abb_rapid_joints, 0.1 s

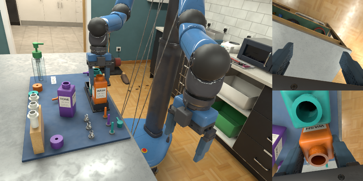R joints -43 40 53 6 -85 -35, 512 220 144, 3 17 -98, -98 20 0, 55. L joints 48 50 43 0 -93 -48, 491 681 187, 0 0 -100, 0 100 0, 94. Torso joints 832. Base. Camera 830 881 532, -54 -68 -50, -82 57 12
T_ROB_R: MoveAbsJ [-43.1,40.0,53.4,5.9,-85.3,-35.3], vmax, fine, tool0;
T_ROB_R: g_MoveTo 55.3;
T_ROB_L: MoveAbsJ [48.5,49.9,43.3,-0.1,-93.1,-48.5], vmax, fine, tool0;
T_ROB_L: g_MoveTo 94.0;
Set_torso [831.8];
Set_base [0.0,0.0,0.0];

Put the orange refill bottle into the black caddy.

T_ROB_R: MoveAbsJ [-43.2,40.4,52.5,5.5,-85.0,-35.3], vmax, fine, tool0;
T_ROB_R: g_MoveTo 68.3;
T_ROB_L: MoveAbsJ [48.5,49.8,43.4,-0.1,-93.2,-48.5], vmax, fine, tool0;
Set_base [0.0,-0.1,0.0];
